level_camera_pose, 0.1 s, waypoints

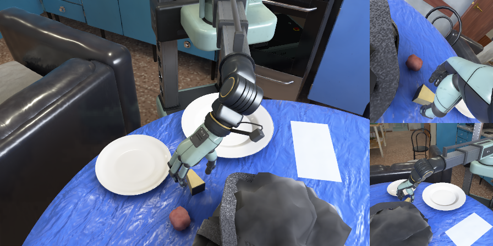R 25 628 438, 0 100 0, -89 0 -46, 54, tips 15 12 124, 21 81 125, 4 81 125, -12 82 122. Camera 677, 0 71 70, 100 0 0
R506657360500600500411500454054t500500500i500500500m500500500r500500500

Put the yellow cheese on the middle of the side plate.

R506663360500600500411500454047t500507500i500496500m500498500r500498500
